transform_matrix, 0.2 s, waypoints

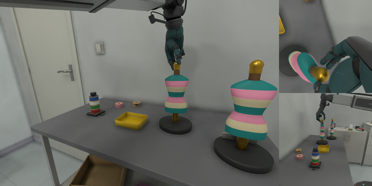R 677 -223 1073, -29 -37 -88, 81 39 -43, 36, tips 15 22 122, 24 73 123, 6 73 123, -8 31 78, -18 32 70. Base. Camera 140 -317 1094, 87 43 -25, 43 -90 -4
matrix: -0.506 0.811 -0.293 0.677 0.842 0.392 -0.371 -0.223 -0.186 -0.435 -0.881 1.073; gripper: 0.036; thumb: 0.015 0.022 0.122; index: 0.024 0.073 0.123; middle: 0.006 0.073 0.123; ring: -0.008 0.031 0.078; little: -0.018 0.032 0.070
base: 0.000 0.000 0.000

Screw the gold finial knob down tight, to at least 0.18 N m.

matrix: -0.847 0.526 -0.080 0.675 0.498 0.731 -0.466 -0.222 -0.187 -0.435 -0.881 1.073; gripper: 0.035; thumb: 0.015 0.023 0.122; index: 0.023 0.073 0.123; little: -0.018 0.032 0.071
